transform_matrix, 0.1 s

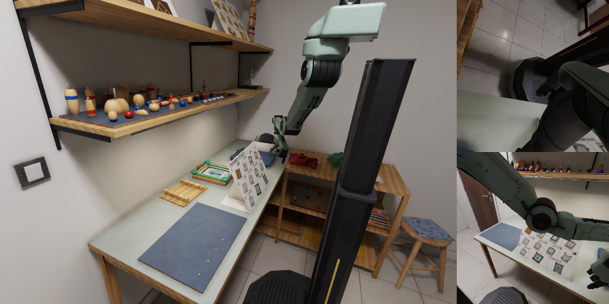R 301 -546 144, 36 -2 -93, -83 46 -33, 81, tips 19 -12 148, 19 123 149, 8 52 89, -13 49 80. Base. Camera 34 889 741, 39 -84 -38, -90 -42 3
matrix: -0.431 -0.826 0.364 0.301 -0.889 0.457 -0.017 -0.546 -0.152 -0.331 -0.931 0.144; gripper: 0.081; thumb: 0.019 -0.012 0.148; index: 0.019 0.123 0.149; middle: 0.008 0.052 0.089; ring: -0.013 0.049 0.080
base: 0.000 0.000 0.000

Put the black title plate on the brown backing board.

matrix: -0.390 -0.841 0.374 0.328 -0.910 0.415 -0.015 -0.544 -0.142 -0.346 -0.927 0.153; gripper: 0.080; index: 0.019 0.124 0.149
